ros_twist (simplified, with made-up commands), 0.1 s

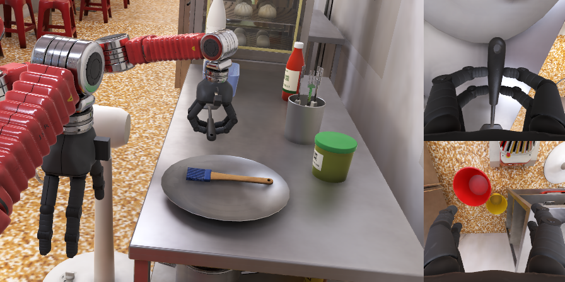R 448 -200 901, 0 0 -100, 0 100 0, 126, tips 18 -74 147, 18 74 147, -18 74 147, -18 -74 147. L 631 379 807, 0 4 -100, -99 -11 0, 20, tips 18 19 130, 18 -17 130, -18 -16 130, -18 17 130. Camera 650 -810 1331, -1 91 -42, 99 5 9

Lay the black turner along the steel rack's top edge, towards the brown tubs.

right_twist: {linear: {x: 0.000, y: 0.000, z: 0.000}, angular: {x: 0.00, y: 0.00, z: 0.00}}
right_gripper: {position: 0.126}
right_thumb: {thumb_x: 0.000, thumb_y: 0.000, thumb_z: 0.000}
right_index: {index_x: 0.000, index_y: 0.000, index_z: 0.000}
right_middle: {middle_x: 0.000, middle_y: 0.000, middle_z: 0.000}
right_ring: {ring_x: 0.000, ring_y: 0.000, ring_z: 0.000}
left_twist: {linear: {x: -0.031, y: 0.065, z: -0.126}, angular: {x: 0.08, y: -0.03, z: -0.18}}
left_gripper: {position: 0.005}
left_thumb: {thumb_x: 0.000, thumb_y: 0.000, thumb_z: 0.000}
left_index: {index_x: 0.000, index_y: 0.000, index_z: 0.000}
left_middle: {middle_x: 0.000, middle_y: 0.000, middle_z: 0.000}
left_ring: {ring_x: 0.000, ring_y: 0.000, ring_z: 0.000}
